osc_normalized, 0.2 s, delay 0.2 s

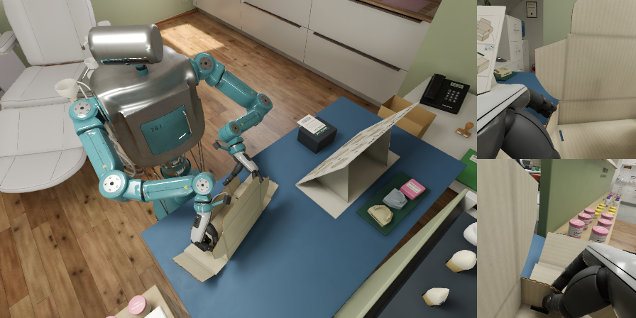R 671 -110 37, 52 14 -84, 23 -97 -3, 0, tips 15 39 124, 17 50 125, 6 45 63. L 558 91 61, 42 -58 -70, -86 -50 -11, 96, tips 17 30 115, 21 -105 124, 4 -106 125. Base. Camera 1011 -197 898, -54 33 -77, 58 81 -6

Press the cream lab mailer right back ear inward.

[0.000, 0.000, 0.000, 0.000, 0.000, 0.000, 1.00, 0.000, 0.000, 0.000, 0.000, 0.000, 0.000, 0.000, 0.000, 0.000, 0.006, -0.053, 0.001, 0.000, 0.000, 0.000, -1.00, 0.000, 0.000, 0.000, 0.000, 0.000, 0.000, 0.000, 0.000, 0.000, 0.000, 0.000, 0.000]
